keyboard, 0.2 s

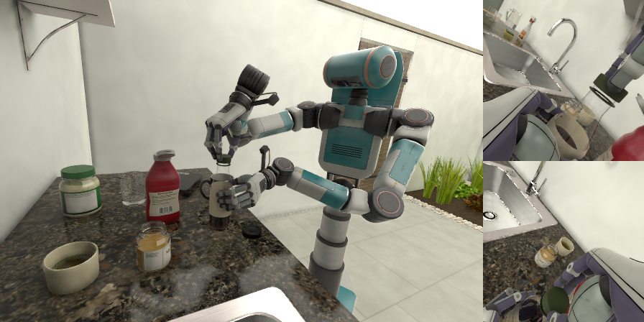R -37 144 583, 0 100 0, -73 0 -68, 29, tips 14 22 122, 25 66 123, 7 67 123, -8 29 64, -17 31 56. L -37 250 585, -97 24 -8, -8 0 100, 55, tips 15 -12 123, 21 -82 123, 3 -82 123, -12 -82 119, -28 -78 107. Camera 355, 2 26 96, 100 -7 0

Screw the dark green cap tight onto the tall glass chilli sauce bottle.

R> d1 e18 x15 thumb 1 1 -1 L> d1 s1 x15
